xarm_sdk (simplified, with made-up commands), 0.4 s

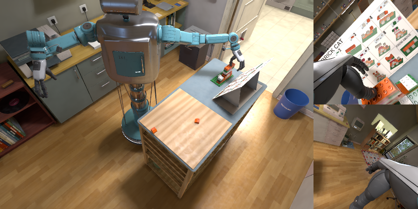R 476 -321 440, 0 1 -100, 100 0 0, 96, tips 15 -12 123, 21 106 124, 4 106 125. L -73 763 154, -2 -1 -100, -68 -73 2, 54, tips 14 -11 124, 24 -80 125, 7 -80 126. Base. Camera 1047 257 1099, -60 -5 -80, -8 100 -1
right.set_servo_cartesian([476.2, -321.3, 440.5, -179.9, -0.3, 90.0])
right.set_gripper_position(850)
right.move_thumb(15.0, -11.9, 123.1)
right.move_index(21.2, 105.6, 124.3)
right.move_middle(4.0, 106.2, 125.3)
left.set_servo_cartesian([-73.1, 763.0, 153.8, 179.1, 0.4, -43.0])
left.set_gripper_position(479)
left.move_thumb(14.2, -10.9, 123.8)
left.move_index(24.1, -80.1, 125.2)
left.move_middle(6.6, -80.0, 125.6)
base.move(0.0, 0.0, 0.0)

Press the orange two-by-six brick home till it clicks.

right.set_servo_cartesian([475.9, -318.1, 441.8, -179.9, -0.1, 90.0])
left.set_servo_cartesian([-76.6, 760.4, 158.8, 180.1, 0.1, -42.9])
left.set_gripper_position(430)
left.move_thumb(16.3, -17.0, 124.8)
left.move_index(24.1, -80.2, 125.2)
left.move_middle(6.5, -80.1, 125.6)
base.move(0.1, -0.1, 0.0)
